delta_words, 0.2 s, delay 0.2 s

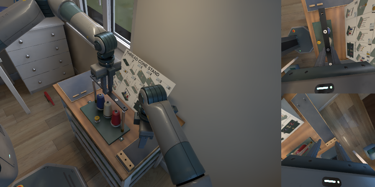R 79 591 307, 0 100 0, -3 0 -100, 61. L -97 560 539, 0 100 0, 73 0 68, 22. Base. Camera 798, 9 72 69, 99 -13 0

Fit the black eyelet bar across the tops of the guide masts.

R away 1 L left 1 down 2 away 1 close 22 B500500500
